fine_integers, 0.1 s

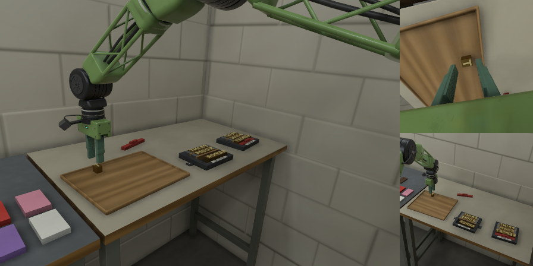R 1083 200 49, 0 0 -100, 100 8 0, 40. Base. Camera 370 531 395, 62 -72 -30, -74 -67 8
108252,20007,4852,21236,23120,-56,3954,0,0,0

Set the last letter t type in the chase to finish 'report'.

108252,20007,3453,21538,22840,-56,3954,6,9,0
